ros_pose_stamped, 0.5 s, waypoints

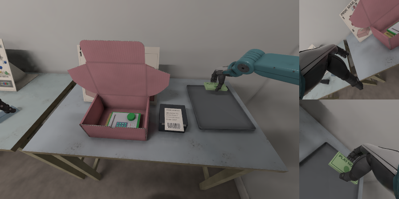R 639 -416 93, 2 -1 -100, 98 -19 2, 50, tips 15 12 124, 21 77 126, 4 77 126. L 399 418 201, 0 0 -100, -100 0 0, 96, tips 15 12 123, 21 -106 124, 4 -106 125. Base. Head -6 46. Camera 178 -8 491, 69 -7 -72, -10 -99 0
right_pose: {position: {x: 0.6394, y: -0.4159, z: 0.0930}, orientation: {x: 0.772, y: 0.636, z: 0.005, w: 0.008}}
right_gripper: {position: 0.0502}
right_thumb: {thumb_x: 0.0150, thumb_y: 0.0118, thumb_z: 0.1244}
right_index: {index_x: 0.0213, index_y: 0.0767, index_z: 0.1256}
right_middle: {middle_x: 0.0041, middle_y: 0.0774, middle_z: 0.1255}
left_pose: {position: {x: 0.3991, y: 0.4177, z: 0.2012}, orientation: {x: 0.707, y: -0.707, z: 0.000, w: 0.000}}
left_gripper: {position: 0.0960}
left_thumb: {thumb_x: 0.0151, thumb_y: 0.0120, thumb_z: 0.1231}
left_index: {index_x: 0.0212, index_y: -0.1056, index_z: 0.1242}
left_middle: {middle_x: 0.0041, middle_y: -0.1062, middle_z: 0.1253}
base: {forward: 0.0000, left: 0.0000, turn_left: 0.000}
head: {pan: -0.101, tilt: 0.799}

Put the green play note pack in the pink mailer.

right_pose: {position: {x: 0.5359, y: -0.2528, z: 0.1295}, orientation: {x: 0.769, y: 0.639, z: 0.002, w: 0.006}}
right_gripper: {position: 0.0356}
right_thumb: {thumb_x: 0.0159, thumb_y: 0.0262, thumb_z: 0.1232}
right_index: {index_x: 0.0211, index_y: 0.0680, index_z: 0.1245}
right_middle: {middle_x: 0.0042, middle_y: 0.0718, middle_z: 0.1245}
left_pose: {position: {x: 0.3991, y: 0.4178, z: 0.2010}, orientation: {x: 0.707, y: -0.707, z: 0.000, w: 0.000}}
